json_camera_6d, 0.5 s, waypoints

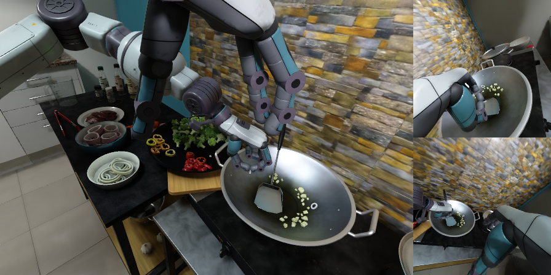R 2 -20 231, -3 82 57, 97 -10 21, 119, tips 21 -14 152, 30 130 154, 6 130 155. L 129 95 602, 15 88 45, -96 2 29, 0, tips 24 -48 133, 28 -66 135, 9 -55 79. Camera 563, 3 -82 -57
{"right": {"position": [0.002, -0.020, 0.231], "rotation": [-0.231, -0.558, 0.797, 0.972, -0.105, 0.208], "gripper": 0.119, "thumb": [0.021, -0.014, 0.152], "index": [0.030, 0.130, 0.154], "middle": [0.006, 0.130, 0.155]}, "left": {"position": [0.129, 0.095, 0.602], "rotation": [-0.249, 0.473, -0.845, -0.956, 0.019, 0.292], "gripper": 0.000, "thumb": [0.024, -0.048, 0.133], "index": [0.028, -0.066, 0.135], "middle": [0.009, -0.055, 0.079]}}

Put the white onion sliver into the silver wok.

{"right": {"position": [0.003, -0.021, 0.232], "rotation": [-0.232, -0.558, 0.797, 0.972, -0.104, 0.210], "gripper": 0.119, "thumb": [0.021, -0.014, 0.152], "index": [0.030, 0.130, 0.154], "middle": [0.006, 0.130, 0.155]}, "left": {"position": [0.230, 0.178, 0.614], "rotation": [-0.156, 0.461, -0.873, -0.958, 0.143, 0.247], "gripper": 0.000, "thumb": [0.025, -0.055, 0.130], "index": [0.029, -0.059, 0.131], "middle": [0.009, -0.055, 0.080]}}
